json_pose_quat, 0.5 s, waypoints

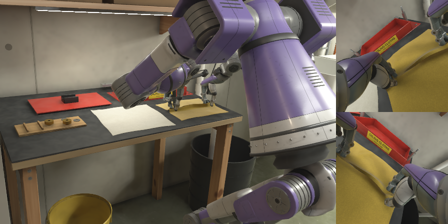R 454 -181 14, -3 0 -100, 100 6 -3, 20, tips 15 18 124, 24 53 126, 6 53 126, -10 40 66. L 452 -1 13, -3 0 -100, -100 5 3, 4, tips 15 -36 125, 24 -55 126, 6 -55 126, -10 -41 66. Base. Camera -546 722 433, 77 -54 -34, -55 -83 7
{"right": {"position": [0.454, -0.181, 0.014], "rotation": [0.010, -0.684, -0.729, 0.011], "gripper": 0.020, "thumb": [0.015, 0.018, 0.124], "index": [0.024, 0.053, 0.126], "middle": [0.006, 0.053, 0.126], "ring": [-0.010, 0.040, 0.066]}, "left": {"position": [0.452, -0.001, 0.013], "rotation": [0.011, 0.690, -0.723, -0.011], "gripper": 0.004, "thumb": [0.015, -0.036, 0.125], "index": [0.024, -0.055, 0.126], "middle": [0.006, -0.055, 0.126], "ring": [-0.010, -0.041, 0.066]}, "base": [0.000, 0.000, 0.000]}

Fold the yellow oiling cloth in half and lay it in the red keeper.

{"right": {"position": [0.453, -0.181, 0.014], "gripper": 0.001, "thumb": [0.015, 0.026, 0.124], "index": [0.024, 0.047, 0.125], "middle": [0.006, 0.046, 0.125], "ring": [-0.010, 0.040, 0.065]}, "left": {"position": [0.452, -0.001, 0.014], "rotation": [0.011, 0.690, -0.724, -0.011], "gripper": 0.000, "thumb": [0.016, -0.054, 0.121], "index": [0.022, -0.043, 0.124], "middle": [0.005, -0.045, 0.123], "ring": [-0.010, -0.041, 0.064]}}
